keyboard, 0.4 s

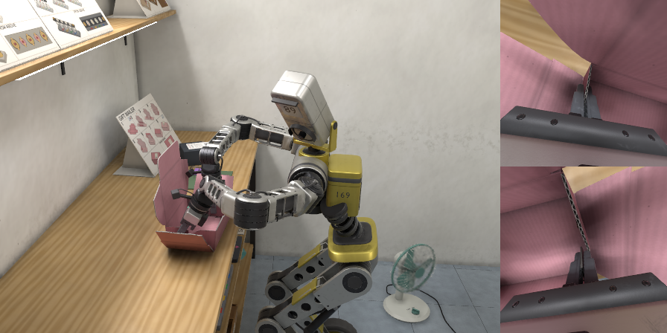R -129 827 1637, 4 100 1, 16 -1 99, 4. L -229 817 1431, -54 84 3, 8 1 100, 2. Base. Camera 863, 0 37 93, 100 0 0

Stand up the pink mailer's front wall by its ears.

R> a7 f5 w1 i1 j9 x4 L> d4 f6 s4 i1 e6 j6 x2
